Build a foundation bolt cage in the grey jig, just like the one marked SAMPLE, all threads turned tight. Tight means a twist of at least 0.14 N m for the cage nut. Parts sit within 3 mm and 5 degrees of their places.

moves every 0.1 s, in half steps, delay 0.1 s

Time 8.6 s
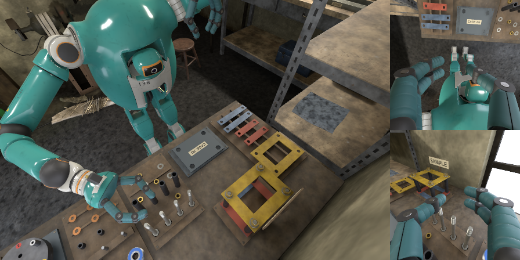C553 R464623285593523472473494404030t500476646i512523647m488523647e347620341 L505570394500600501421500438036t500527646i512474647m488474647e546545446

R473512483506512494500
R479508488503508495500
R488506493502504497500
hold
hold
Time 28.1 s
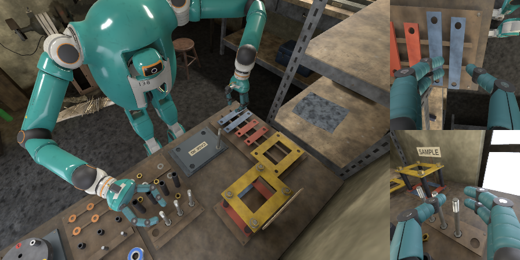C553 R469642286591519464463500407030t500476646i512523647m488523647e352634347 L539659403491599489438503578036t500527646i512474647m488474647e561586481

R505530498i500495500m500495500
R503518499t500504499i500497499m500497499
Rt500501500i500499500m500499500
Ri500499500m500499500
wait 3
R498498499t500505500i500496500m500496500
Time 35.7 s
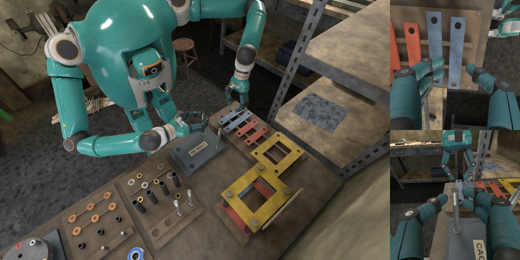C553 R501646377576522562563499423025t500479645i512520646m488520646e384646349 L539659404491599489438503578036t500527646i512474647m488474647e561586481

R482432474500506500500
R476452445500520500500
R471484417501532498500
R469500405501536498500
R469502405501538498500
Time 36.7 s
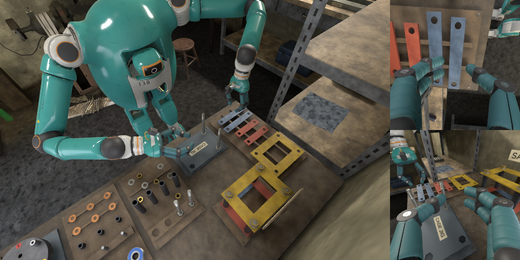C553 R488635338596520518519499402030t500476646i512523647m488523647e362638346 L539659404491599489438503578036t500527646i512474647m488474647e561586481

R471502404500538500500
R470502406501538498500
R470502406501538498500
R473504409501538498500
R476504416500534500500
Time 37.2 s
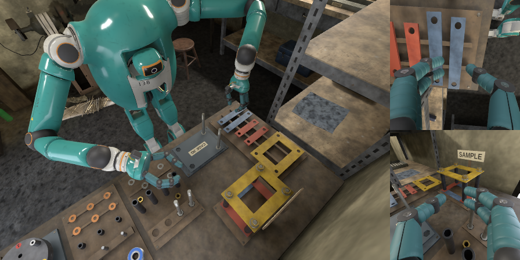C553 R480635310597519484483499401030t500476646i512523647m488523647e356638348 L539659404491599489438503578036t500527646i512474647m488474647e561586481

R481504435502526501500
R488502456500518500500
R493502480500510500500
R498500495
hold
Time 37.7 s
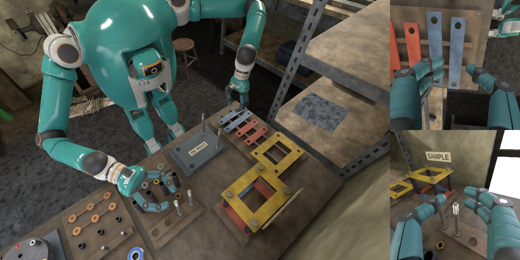C553 R476636295591519464463500407030t500476646i512523647m488523647e360643352 L539659403491599489438503578036t500527646i512474647m488474647e561586481

hold
R507516499
R515530497
R515538497
R514540496t500505500i500496500m500496500
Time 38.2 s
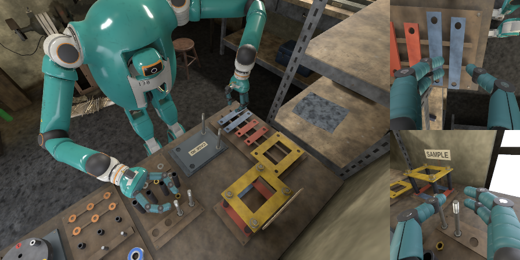C553 R478639294591519464463500407030t500476646i512523647m488523647e362644352 L539659404491599489438503578036t500527646i512474647m488474647e561586481

R509540496i500495500m500495500
R505530498t500505500i500495500m500495500
R503518499t500503499i500498499m500498499
Rt500506498i500496499m500495499
Rt500501500i500499500m500499500
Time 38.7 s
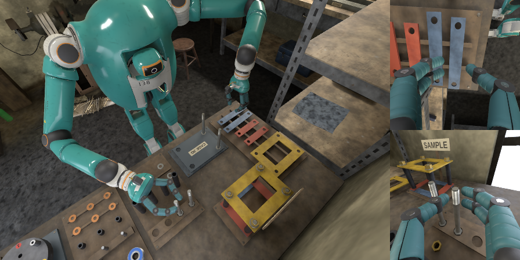C553 R480648294591519464463500407019t500482645i512518646m488518647e363645353 L539659403491599489438503578036t500527646i512474647m488474647e561586481

Rt500499501
hold
R499498502
Rt500504500i500497500m500496500
Rt500505500i500496500
R498500499t500505500i500496500m500495500
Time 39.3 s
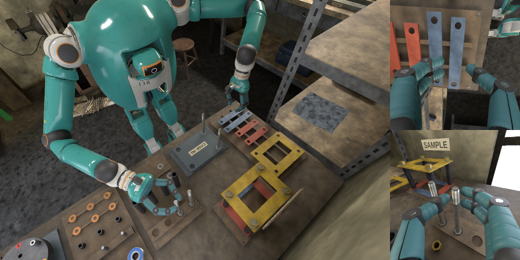C553 R480648294591519464463500407016t500483646i512517646m488516647e363645353 L539659403491599489438503578036t500527646i512474647m488474647e561586481

Rt500505500i500496500m500495500
Rt500501500i500496500m500500499
Ri500495500m500501499
Rt500505498i500498499m500496499
Rt500510496i500497498m500493498
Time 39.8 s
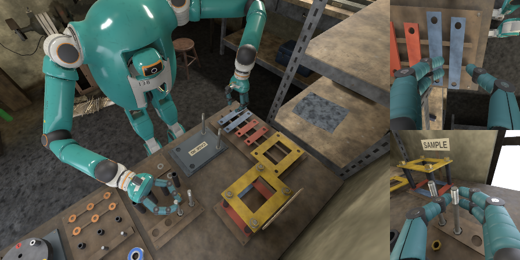C553 R480648294591519464463500407009t500486646i512512647m488513646e363645353 L539659404491599489438503578036t500527646i512474647m488474647e561586481

R500498500t500512495i500494497m500491498
R500484500
R499464502m500491497
R496440507500498500500
R490426513500494500500
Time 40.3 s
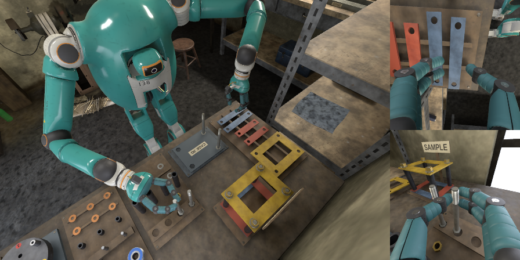C553 R479644294591519463463500407007t500489646i512512646m488512647e363645353 L539659403491599489438503578036t500527646i512474647m488474647e561586481

R484412521498490499500e472462473
R481410530500488500500e466454470
R487424539500480500500e467450468
R499446547500472500500
R513468555500460500500
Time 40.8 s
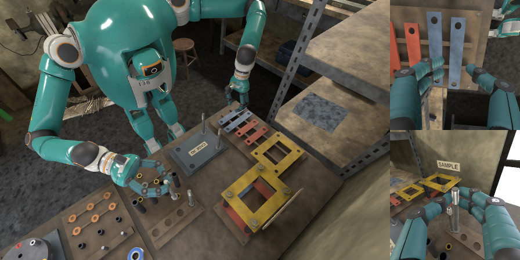C553 R476623301594519474473500404007t500489646i512512646m488512647e357635346 L539659403491599489438503578036t500527646i512474647m488474647e561586481

R520484562501452498500
R526496565501450498500
R528498568501448498500
R529500571500446500500
R528506568500448500500
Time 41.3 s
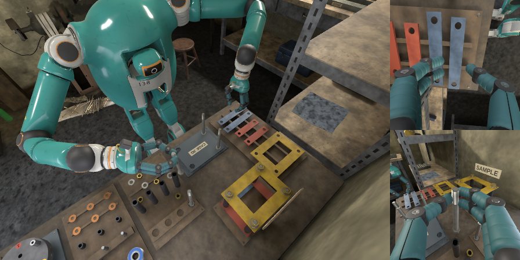C553 R481618319597519515516500401007t500489646i512512646m488512647e361630340 L539659403491599489438503578036t500527646i512474647m488474647e561586481

R524522564500454500500
R516544557500462500500
R508568548500466500500
R503580540500472500500
R502576529500480500500
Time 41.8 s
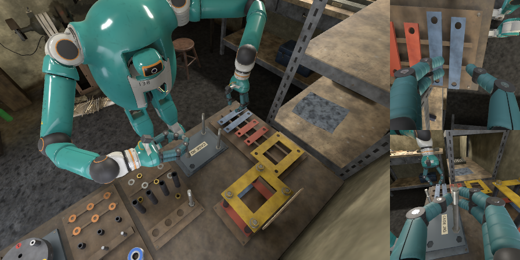C553 R486628336583519553554500416007t500489646i512512646m488512647e375636341 L539659403491599489438503578036t500527646i512474647m488474647e561586481

R500562516500490500500
R499548506500496500500
R499538502
R500520500
hold
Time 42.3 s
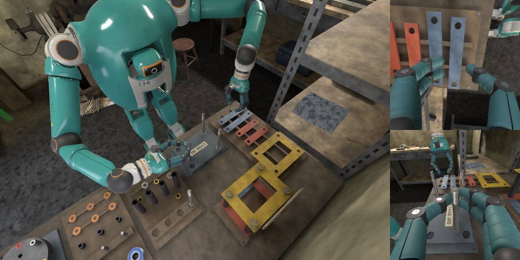C553 R486644341577519561562500422007t500489646i512512646m488512647e379641345 L539659403491599489438503578036t500527646i512474647m488474647e561586481

hold
R508498486495498502500
R515496474491496504500t500509496m500491496
R515500474492496502500
R511504484495498502500
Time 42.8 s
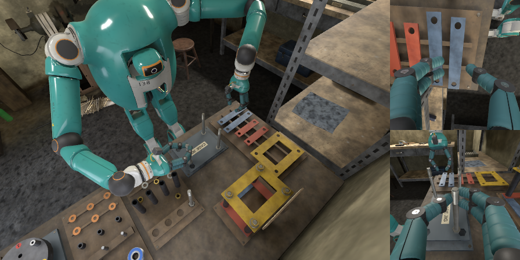C553 R488644338576522561563498422006t500489646i512512646m488512647e382639343 L539659404491599489438503578036t500527646i512474647m488474647e561586481

R507504492
hold
R500500500
hold
hold
R502502501500496500500
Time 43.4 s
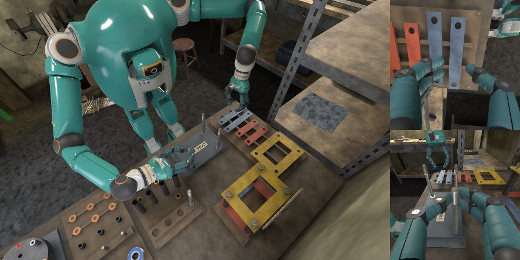C553 R489645335575524561564497423006t500488646i512512646m488512646e384638342 L539659403491599489438503578036t500527646i512474647m488474647e561586481

R505502503500492500500
R505504503
R503506502
R502508501
R500508500
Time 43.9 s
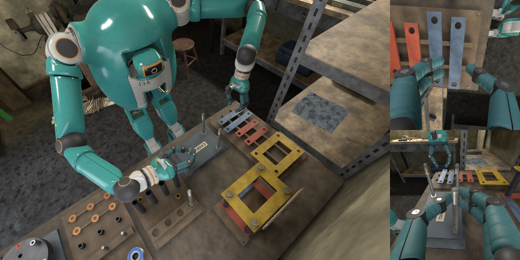C553 R490646336573524564567497425006t500488646i512512646m488512646e387638341 L539659403491599489438503578036t500527646i512474647m488474647e561586481

hold
hold
hold
R500502500t500507497i500495498m500493497
R500504500t500502499i500498499m500498499
Rt500499500i500501500m500501500
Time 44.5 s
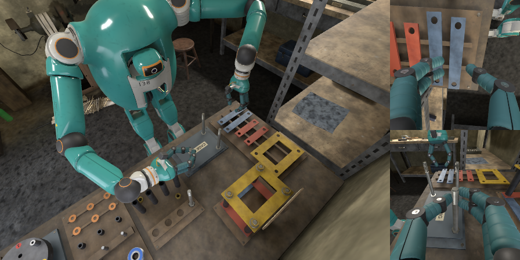C553 R490647336573524564566497425007t500488646i512512646m488512646e387638342 L539659403491599489438503578036t500527646i512474647m488474647e561586481

Rt500498500i500502500m500502500
R500500500t500497500i500504500m500503500
Rt500496500i500505500m500504500
Rt500495500m500504500
Rm500503500
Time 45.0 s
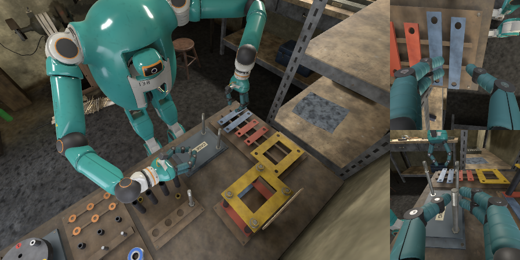C553 R490648336573524564566497425014t500484646i512516646m488515646e387638342 L539659404491599489438503578036t500527646i512474647m488474647e561586481

Rm500502500
R500498500t500496500i500503500m500504500
R498486499t500495500i500505500m500505500
R496470495
R491450491
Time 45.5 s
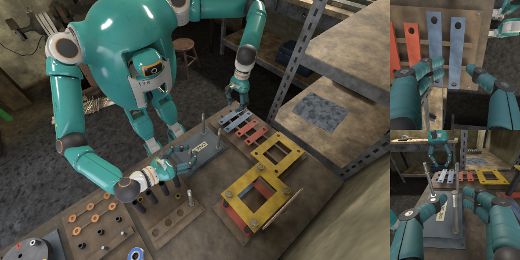C553 R490646336573524564566497425027t500477646i512521647m488521646e387638341 L539659403491599489438503578036t500527646i512474647m488474647e561586481

R488440489500502500500
R489452478500516500500
R492472468501530498500
R492490457504544497500
R493500450504552497500e435512521
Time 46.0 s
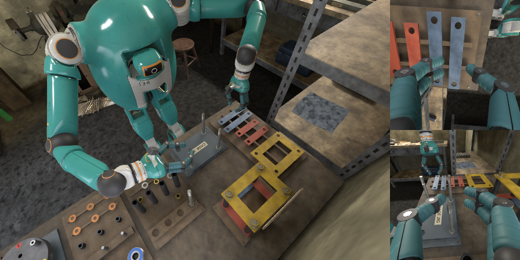C553 R488634329582523552554497416030t500476646i512523647m488523647e380635340 L539659403491599489438503578036t500527646i512474647m488474647e561586481

R494504449501556498500
R494504449501556498500
R493508450504556497500
R496504450502556497500
R498502455501552498500e478504511
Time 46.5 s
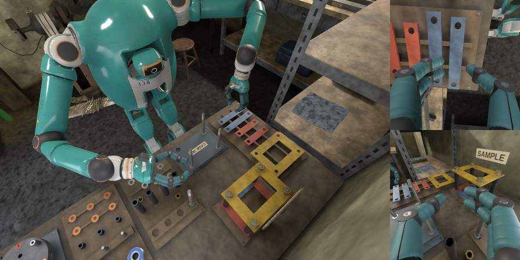C553 R486636314598521504504498400030t500476646i512523647m488523647e365637345 L539659404491599489438503578036t500527646i512474647m488474647e561586481

R498500462502544497500e509540533
R500502463502540497500e538570555
R499504465501538498500
R497502473500530500500
R496502486500514500500
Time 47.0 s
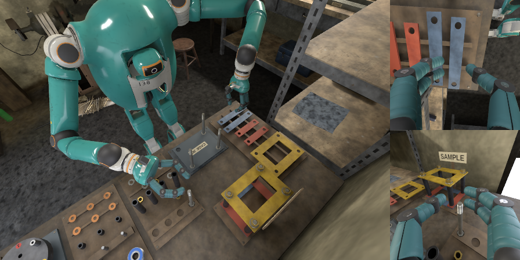C553 R486636304592519467466500406030t500476646i512523647m488523647e368648354 L539659403491599489438503578036t500527646i512474647m488474647e561586481

hold
hold
hold
R508514498
R516530495
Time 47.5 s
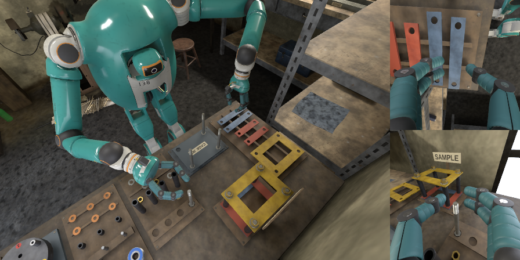C553 R486636302591519464463500407030t500476646i512523647m488523647e371651357 L539659403491599489438503578036t500527646i512474647m488474647e561586481

R516540495
R514542496t500505500i500496500m500496500
R509538496t500506500i500495500m500495500
R506530497i500495500m500495500
R503518499t500503499i500498500m500498500
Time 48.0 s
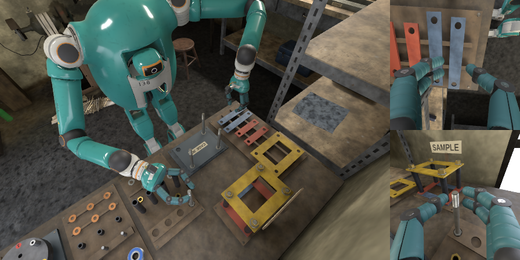C553 R489646301591519464463500407022t500481646i512520647m488519647e373652358 L539659403491599489438503578036t500527646i512474647m488474647e561586481

Rt500506498i500496499m500496499
Rt500500499i500499500m500499500
Rt500499500
Rt500502501i500497500m500497500
Ri500496500m500496500
Rt500504500i500496500m500496500
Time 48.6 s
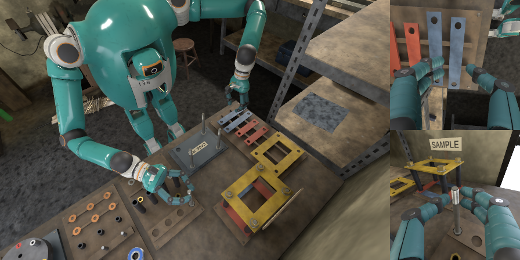C553 R490648301591519464463500407016t500483645i512517646m488516646e373652359 L539659403491599489438503578036t500527646i512474647m488474647e561586481

Rt500505500i500496500m500496500
Rt500505500i500496500m500498500
Rt500499500i500495500m500501500
Rt500503498i500498499m500497499
Rt500507497i500496498m500494498
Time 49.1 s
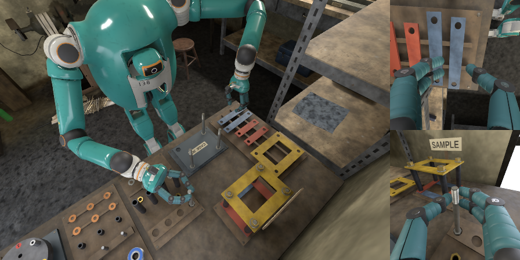C553 R490648301591519464463500407009t500487646i512512647m488513647e373652359 L539659403491599489438503578036t500527646i512474647m488474647e561586481

R500498500t500511495i500494497m500492497
R500484500t500510496
R500466500i500493497
R495448504
R491434509500496500500
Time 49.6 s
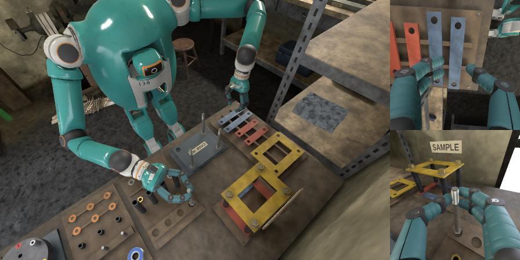C553 R490644301591519464463500407007t500488645i512511646m488512646e373652358 L539659403491599489438503578036t500527646i512474647m488474647e561586481

R486420517500492500500
R481412526500488500500e477466464
R481424535500486500500e471464466
R482438540500482500500
R487460548500468500500
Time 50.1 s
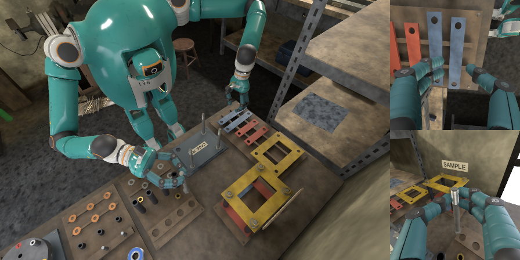C553 R485624307594519471470500404007t500488645i512511646m488512646e369645351 L539659403491599489438503578036t500527646i512474647m488474647e561586481

R490476551500456500500
R491492552500452500500
R493496558501452498500e493482487
R495498562501452498500
R496500564501450498500
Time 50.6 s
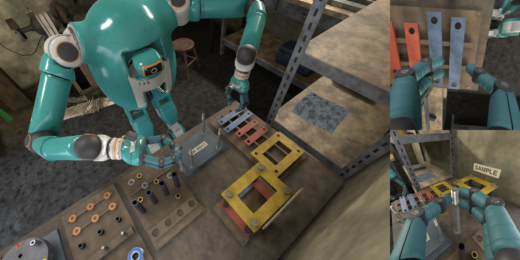C553 R483618322598520508508500400007t500488645i512511646m488512646e361635344 L539659403491599489438503578036t500527646i512474647m488474647e561586481

R495506562500452500500
R493516558500454500500
R491536557500462500500
R491556557500472500500
R490568554500476500500
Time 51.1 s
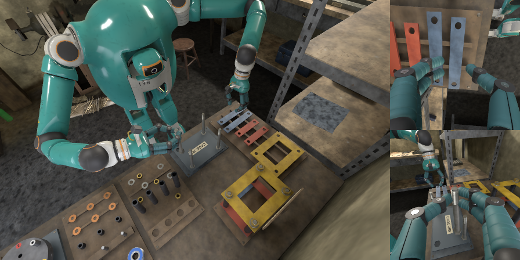C553 R481622340586519547548500412007t500488645i512511646m488512646e368638344 L539659403491599489438503578036t500527646i512474647m488474647e561586481

R490570547500478500500
R491564532500484500500
R495554518
R498542508500498500500
R501534503
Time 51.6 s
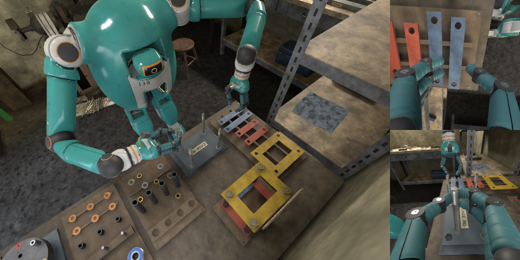C553 R478640351577519560562500421007t500488645i512511646m488512646e369645350 L539659403491599489438503578036t500527646i512474647m488474647e561586481

R500518500
R500506500
hold
hold
R489498508499496502500
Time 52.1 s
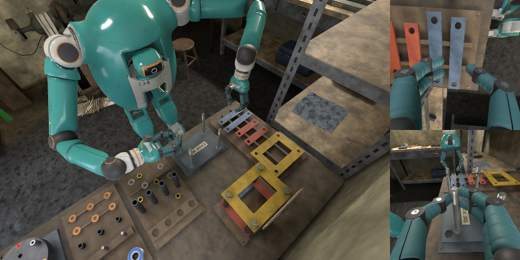C553 R478644351577519561562500421007t500488645i512511646m488512646e369646352 L539659403491599489438503578036t500527646i512474647m488474647e561586481

R479496518498492503500
R480500519498492503500
R487506516499494502500
hold
hold
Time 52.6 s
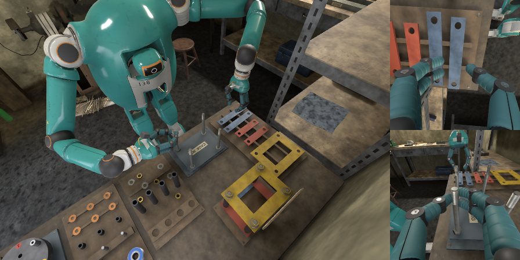C553 R474645355573521565566500425007t500488645i512511646m488512646e367646352 L539659403491599489438503578036t500527646i512474647m488474647e561586481

hold
R502502501
R501504503
R501506503
R502506501
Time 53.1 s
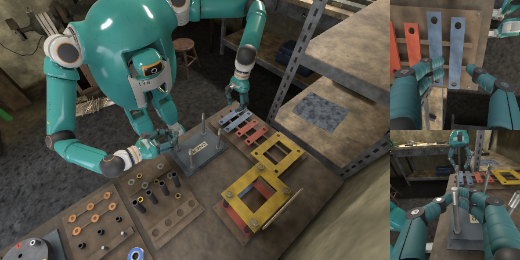C553 R474646355573521565566500425007t500488645i512511646m488512646e367646352 L539659403491599489438503578036t500527646i512474647m488474647e561586481

R502506501
R500506500
R500504500
R500502500
hold
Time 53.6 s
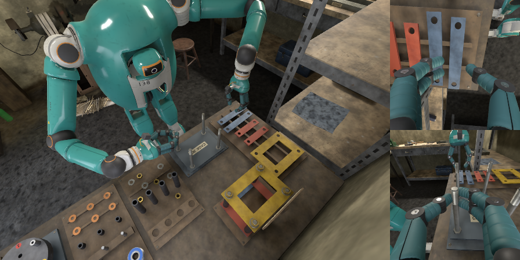C553 R474647356573521565566500425007t500488645i512511646m488512646e367647353 L539659403491599489438503578036t500527646i512474647m488474647e561586481

hold
R500502500t500507497i500495498m500494498
R500504500t500502499i500498499m500498499
Rt500499500i500501500m500501500
Rt500498500i500502500m500502500
Rt500497500i500503500m500503500
Rt500496500i500504500m500504500
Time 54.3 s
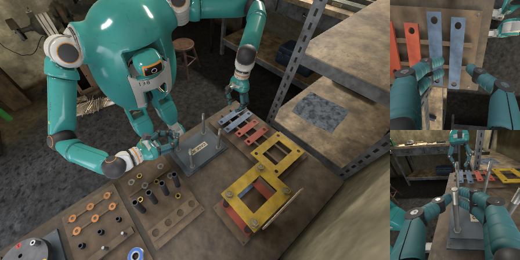C553 R474648356573521565566500425010t500486645i512513646m488514646e367647353 L539659403491599489438503578036t500527646i512474647m488474647e561586481

Rt500495500i500504500m500504500
Ri500504500
hold
R500498500t500496500i500505500m500504500 L500502500
R497486498t500495500i500505500m500505500 L498512499
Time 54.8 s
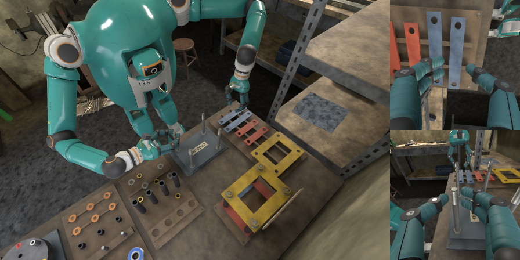C553 R474648356573521565566500425020t500481645i512518646m488518646e367647353 L539659403491599489438503578036t500527646i512474647m488474647e561586481

R496468495 L496524500
R492448493 L496536500500502500500
R490436492 L497544498
R492444493 L497540498
R496462495 L498532499
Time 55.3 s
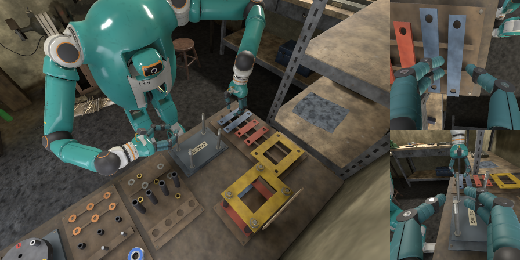C553 R473637354573521565566500425030t500476645i512523646m488523646e366643350 L538666403491599489439503579036t500527646i512474647m488474647e561590480

R497482496 L500526500
L500522500
R500500500 L500512500
hold
Lm500498501
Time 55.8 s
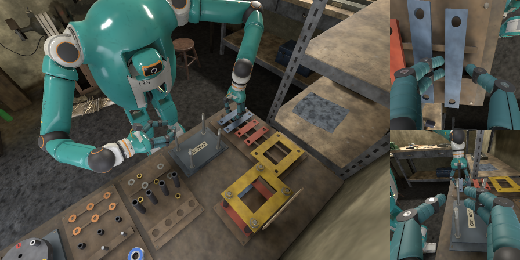C553 R472632354573521565566500425030t500476645i512523646m488523646e366641348 L537673403491599489439503579035t500527646i512474647m488475646e561594479

hold
Lt500496500i500504500m500503500
Lt500495500i500505500m500505500
Lt500495500i500505500m500505500
Lt500495500i500499500m500505500
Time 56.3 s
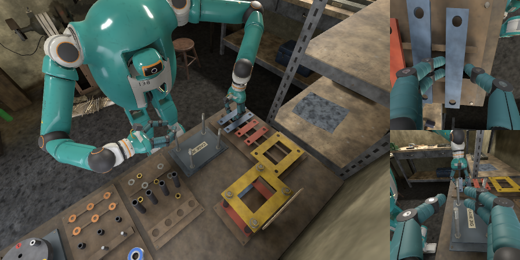C553 R472632354573521565566500425030t500476645i512523646m488523646e366641348 L538673403491599489439503579029t500523646i512477647m488477647e561594479

Lt500496499i500503499m500503499
Lt500489496i500508497m500508497
Lt500484493i500513496m500513495
hold
R499500497499500502500t500498500i500502500m500502500 L500496500t500483493i500513496m500514495
R494498485492500510500 L500484500t500484494
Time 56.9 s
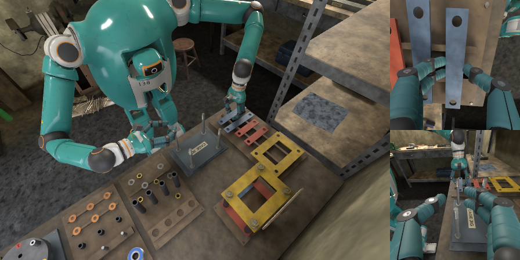C553 R472632354573521565566500425030t500476645i512523646m488523646e366641348 L537673403491599489439503579025t500521645i512479646m488479646e561594479

R487498470484500521500t500499500 L498470499
R480500450474500531500 L496454495
R475502434466502541500 L494442494
R474500428463502546500 L490424492e502458497
R474500428462502548500 L487410490
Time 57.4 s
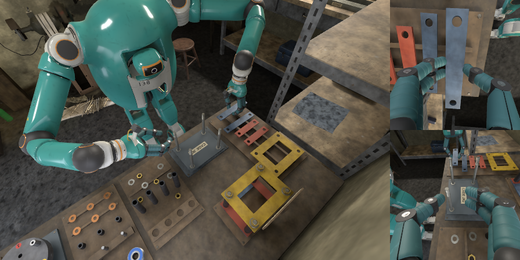C553 R467633341564553556565501424033t500474645i512525646m488525647e365628338 L536662402491599489439503579025t500521645i512479646m488479646e561590479

R473500425460502547500 L482402488
R473502425460502547500 L477408480
R474502428460502547500 L466422463
R474504428460504547500 L454444442
R474504428460504547500 L444472428
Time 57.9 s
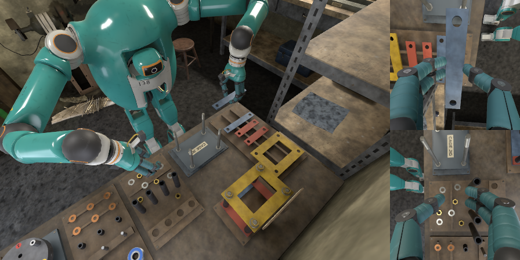C553 R459635320532591527563501423033t500474645i512525646m488525647e372606326 L530638395491599489439504579024t500521645i512479646m488479646e561580474

R476502432464502544500 L441492421
R482502446472500535500e536456488 L440500418e478506400
R488502464477500524500e523458492 L440500418e470502403
R493500480488500514500e511476497 L439502420
L439502420
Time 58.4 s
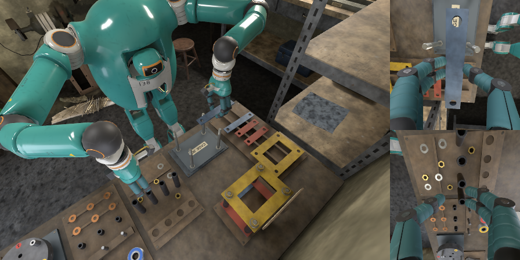C553 R453635305500600501562500421033t500474645i512525646m488525647e382594322 L514636373491599489439503579024t500521645i512479646m488479646e556581447

R500502500500500500500 L443504425
L449500431
L460498448
R501500503 L475500468
L488500484
